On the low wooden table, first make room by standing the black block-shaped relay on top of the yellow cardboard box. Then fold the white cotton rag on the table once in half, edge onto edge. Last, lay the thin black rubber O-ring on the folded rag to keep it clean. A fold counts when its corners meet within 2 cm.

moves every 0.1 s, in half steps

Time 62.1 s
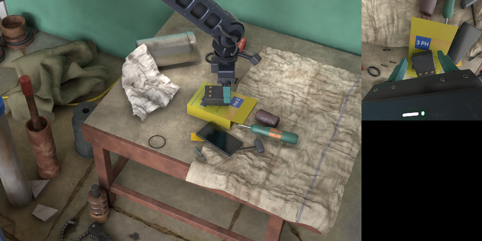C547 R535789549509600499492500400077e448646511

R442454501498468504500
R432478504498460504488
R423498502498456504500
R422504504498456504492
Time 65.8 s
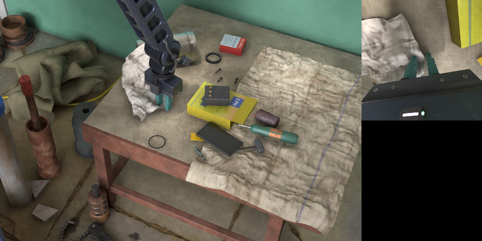C547 R488809552500600500577500437024e445638514

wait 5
R499502498
R499504498500500500492
hold
hold
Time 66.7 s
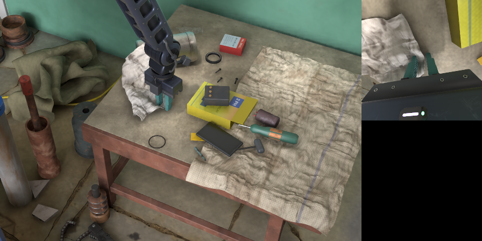C547 R488809552500600500577500437016e445638514

hold
R502504499499500498492
hold
hold
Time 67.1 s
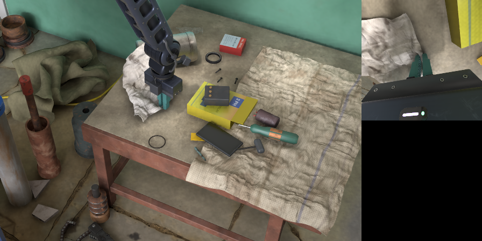C547 R488809552500600500577500437006e445638514

R499504498500500500500
R499504498500500500495
hold
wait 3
R499496498
